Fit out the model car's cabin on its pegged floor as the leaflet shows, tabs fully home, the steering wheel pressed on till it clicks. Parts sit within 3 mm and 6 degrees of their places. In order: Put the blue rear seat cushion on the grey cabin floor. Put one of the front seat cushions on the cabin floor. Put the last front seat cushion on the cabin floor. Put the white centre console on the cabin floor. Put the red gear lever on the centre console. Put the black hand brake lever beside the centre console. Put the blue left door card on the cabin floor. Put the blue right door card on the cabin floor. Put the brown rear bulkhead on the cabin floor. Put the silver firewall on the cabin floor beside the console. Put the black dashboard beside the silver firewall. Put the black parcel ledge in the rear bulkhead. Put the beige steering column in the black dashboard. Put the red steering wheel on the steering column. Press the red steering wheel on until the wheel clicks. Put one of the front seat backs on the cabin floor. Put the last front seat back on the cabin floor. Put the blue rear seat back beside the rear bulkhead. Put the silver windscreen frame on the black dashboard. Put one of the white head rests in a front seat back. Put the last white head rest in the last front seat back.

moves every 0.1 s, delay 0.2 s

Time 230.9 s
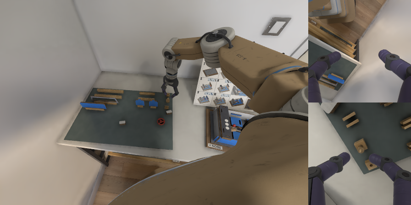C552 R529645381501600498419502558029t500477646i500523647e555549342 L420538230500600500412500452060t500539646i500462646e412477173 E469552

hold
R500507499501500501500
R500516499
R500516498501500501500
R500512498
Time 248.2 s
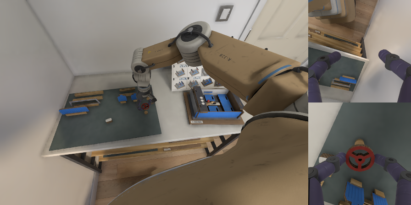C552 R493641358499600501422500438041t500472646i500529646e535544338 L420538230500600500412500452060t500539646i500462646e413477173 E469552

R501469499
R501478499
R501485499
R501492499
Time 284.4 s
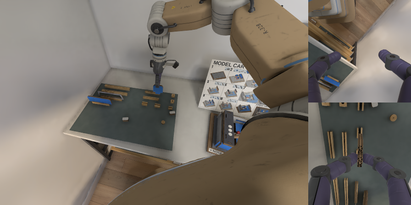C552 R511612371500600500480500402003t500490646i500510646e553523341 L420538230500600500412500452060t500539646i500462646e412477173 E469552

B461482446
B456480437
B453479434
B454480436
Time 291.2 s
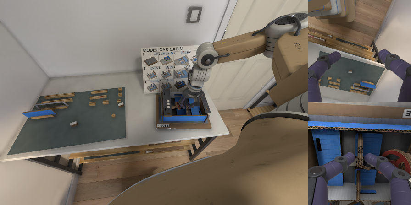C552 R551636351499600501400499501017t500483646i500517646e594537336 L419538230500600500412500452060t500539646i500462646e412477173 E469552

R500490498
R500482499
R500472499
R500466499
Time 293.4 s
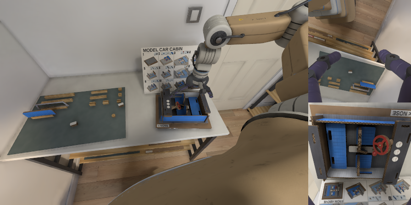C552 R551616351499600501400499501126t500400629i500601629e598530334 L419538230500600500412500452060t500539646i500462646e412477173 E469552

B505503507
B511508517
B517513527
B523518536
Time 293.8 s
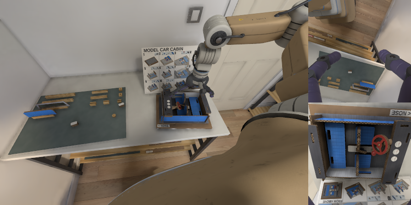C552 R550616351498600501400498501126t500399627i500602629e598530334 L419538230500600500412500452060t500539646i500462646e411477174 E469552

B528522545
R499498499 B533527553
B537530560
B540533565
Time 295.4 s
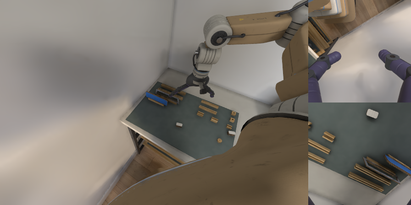C552 R551616350499600501400499501126t500400627i500602629e599529333 L420538230500600500412500452060t500539646i500462646e413477172 E469552

B507506512
hold
hold
hold
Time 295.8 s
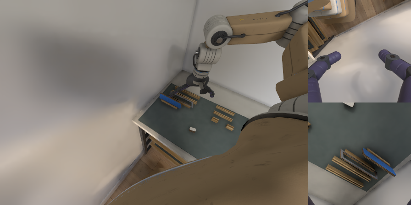C552 R551616350499600501400499501126t500400627i500602629e600529333 L420538230500600500412500452060t500539646i500462646e413477172 E469552

hold
hold
hold
hold
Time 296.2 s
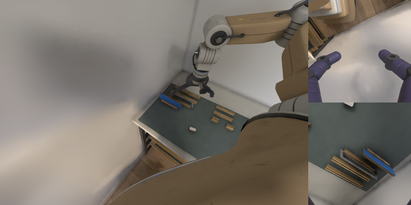C552 R550616351499600501400499501126t500400627i500602629e598530334 L419538230500600500412500452060t500539646i500462646e412477173 E469552

hold
R494505506500505500500t500505505i500494504
R487512516500512500500e479500510
R479521526500520499500i500494503
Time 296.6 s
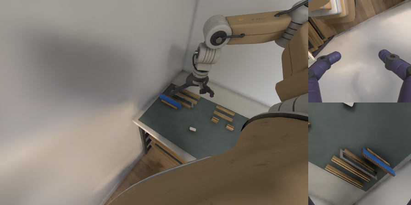C552 R551616351499600501400499501126t500400627i500602629e598530334 L419538230500600500412500452060t500539646i500462646e412477173 E469552

R472526534500525499500t500503502i500496503
R469530537500528500500t500501500i500499500
R471529536501527500500
R478528527501521500500
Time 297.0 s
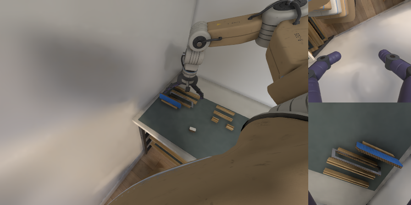C552 R542625362500600500404500528126t500404632i500595633e584532340 L419537230500600500412500452060t500539646i500462646e412477173 E469552

R485527518502514500500i500501500
R493522509502507501500
R498514502501503501500
R500506499501501500500
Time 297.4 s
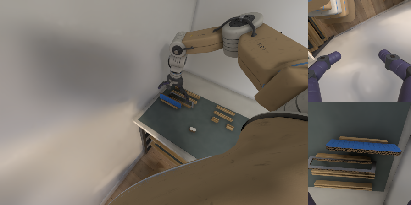C552 R533638374501600500418501557126t500405631i500594633e567541343 L420538230500600500412500452060t500539646i500462646e413477173 E469552

hold
R500499499
hold
R500500499
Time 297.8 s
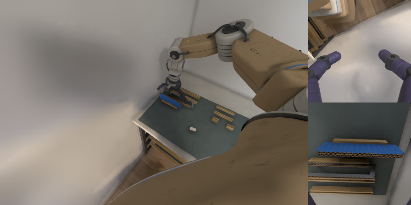C552 R532642375501600500419500559126t500405631i500596633e565544343 L420537230500600500412500452060t500539646i500462646e412477173 E469552

R500506499
R501512499
R501513499
R501511499
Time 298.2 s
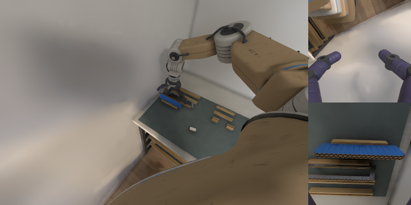C552 R532644375501600501419500559126t500405631i500596633e565545343 L420538230500600500412500452060t500539646i500462646e412477173 E469552

R500505498
hold
R500498499500500501500
hold
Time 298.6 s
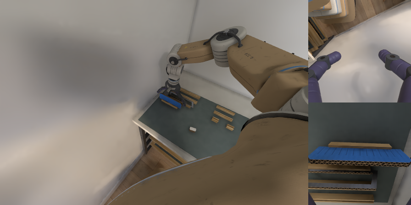C552 R532649375501600501419500559126t500405631i500596633e563548343 L420538230500600500412500452060t500539646i500462646e412477173 E469552

hold
Rt500503503i500496502
hold
Rt500503503i500496502
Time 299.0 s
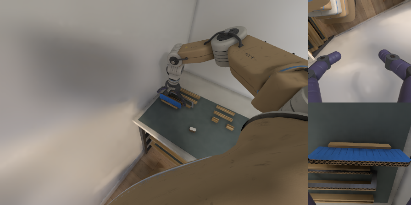C552 R532649375500600500419500559126t500405631i500596633e564548343 L420538230500600500412500452060t500539646i500462646e412477173 E469552

Rt500504503i500496502
Rt500504504i500496503
Rt500504503i500495504
Rt500504503i500495503
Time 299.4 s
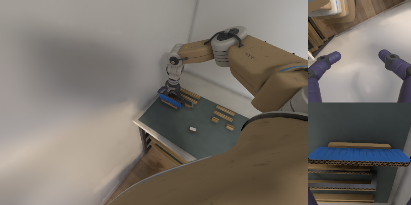C552 R532649375500600500419500559126t500409635i500591636e564548343 L420538230500600500412500452060t500539646i500462646e412477173 E469552

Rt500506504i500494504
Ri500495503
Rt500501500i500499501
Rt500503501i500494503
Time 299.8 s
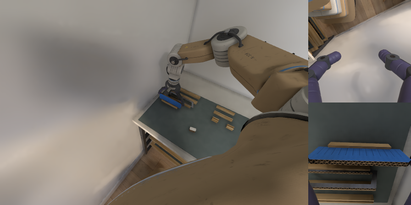C552 R532649375500600500419500559126t500414639i500586639e564548343 L420538230500600500412500452060t500539646i500462646e412477173 E469552

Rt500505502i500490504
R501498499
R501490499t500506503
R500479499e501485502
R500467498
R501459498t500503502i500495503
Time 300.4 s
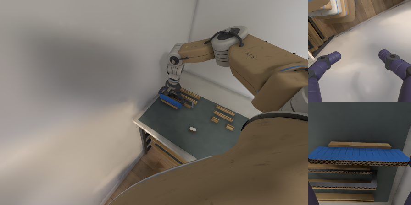C552 R532647375500600501419499559126t500414639i500584640e564547343 L420538230500600500412500452060t500539646i500462646e412477173 E469552

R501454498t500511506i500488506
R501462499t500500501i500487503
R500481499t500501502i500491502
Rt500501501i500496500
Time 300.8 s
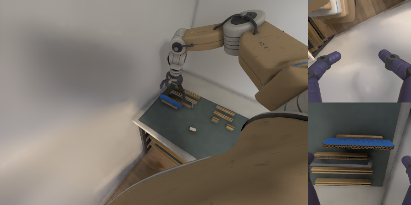C552 R532631375500600501419499559126t500422644i500574645e569537343 L420538230500600500412500452060t500539646i500462646e412477173 E469552

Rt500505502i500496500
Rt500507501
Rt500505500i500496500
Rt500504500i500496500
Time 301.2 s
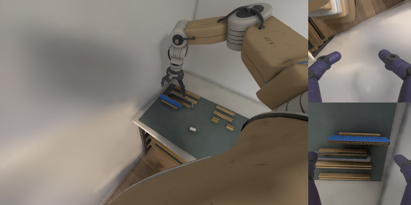C552 R532627375500600501419500559121t500426646i500564647e569535343 L419538230500600500412500452060t500539646i500462646e412477173 E469552

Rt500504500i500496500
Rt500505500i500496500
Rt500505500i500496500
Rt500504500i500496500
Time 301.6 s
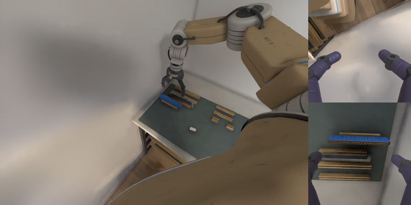C552 R532627375500600500419500559110t500432647i500559647e569535343 L420538230500600500412500452060t500539646i500462646e412477173 E469552

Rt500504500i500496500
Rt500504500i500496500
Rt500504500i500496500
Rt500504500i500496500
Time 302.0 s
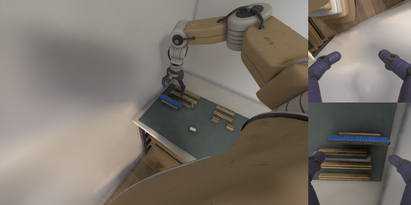C552 R532627375500600500419500559100t500438647i500554647e569535343 L420538230500600500412500452060t500539646i500462646e412477173 E469552

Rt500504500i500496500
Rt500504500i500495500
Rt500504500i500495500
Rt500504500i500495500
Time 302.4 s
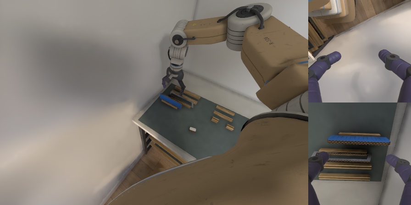C552 R532627375500600500419500559090t500443647i500550647e569535343 L420538230500600500412500452060t500539646i500462646e412477173 E469552

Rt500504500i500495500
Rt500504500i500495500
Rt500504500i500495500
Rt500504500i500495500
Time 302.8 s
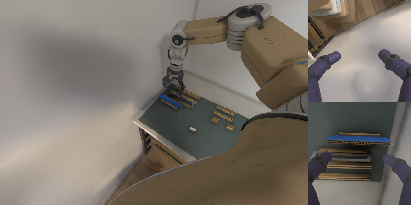C552 R532627375500600500419500559080t500448647i500544647e569535343 L420538230500600500412500452060t500539646i500462646e412477173 E469552

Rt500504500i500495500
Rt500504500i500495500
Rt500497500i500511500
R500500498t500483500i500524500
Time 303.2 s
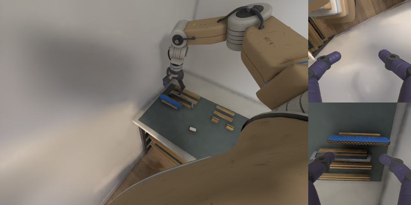C552 R532627375500600500419500559069t500453647i500539647e569535343 L420538230500600500412500452060t500539646i500462646e412477173 E469552

R500501498t500471500i500535500
R501502499t500468494i500538492
R501502499t500470487i500535486
R501503499t500480487
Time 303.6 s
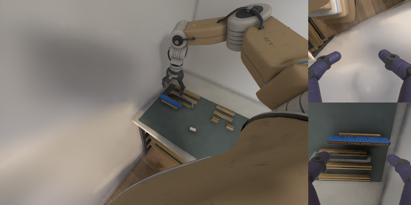C552 R532627375500600500419500559104t500438647i500559648e569535343 L420538230500600500412500452060t500539646i500462646e412477173 E469552

R500503499
R500502498t500496497
R501502498t500497498
R501502499t500499499
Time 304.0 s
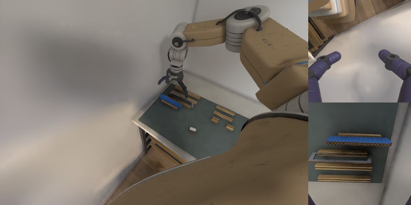C552 R532629375500600500419500559126t500408634i500592635e569536343 L420538230500600500412500452060t500539646i500462646e412477173 E469552

R500502499
R500502499
R500503499
R500503499
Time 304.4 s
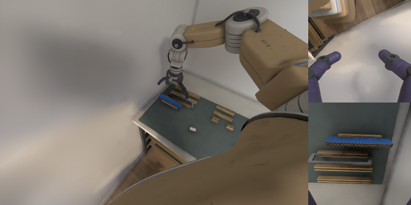C552 R532631375500600500419500559126t500406633i500594634e568537343 L420538230500600500412500452060t500539646i500462646e412477173 E469552

R501502498
R501502498
R500502499
R500502499
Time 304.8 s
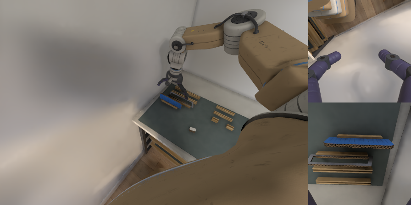C552 R532632375500600500419500559126t500406632i500594634e568538343 L420538230500600500412500452060t500539646i500462646e412477173 E469552

R500502499
R500503499
R500503498
R501502498
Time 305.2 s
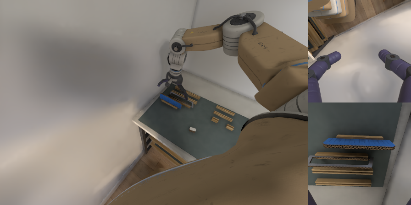C552 R532634375500600500419500559126t500406632i500594634e568539343 L420538230500600500412500452060t500539646i500462646e412477173 E469552

R501502499
R501502499
R500502499
R500502499
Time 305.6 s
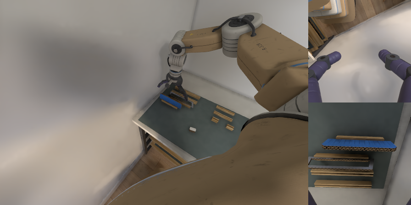C552 R532636375500600500419500559126t500406632i500594634e568540343 L420538230500600500412500452060t500539646i500462646e412477173 E469552

R500503499
R501503499
R501502498
R500502498
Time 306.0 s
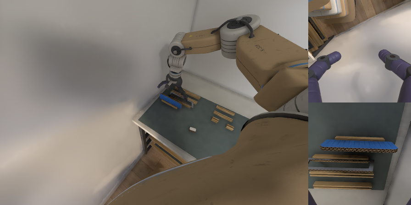C552 R532638375500600500419500559126t500406632i500594634e567541343 L420538230500600500412500452060t500539646i500462646e412477173 E469552

R500502499
R500502499500500500500
R501502499
hold
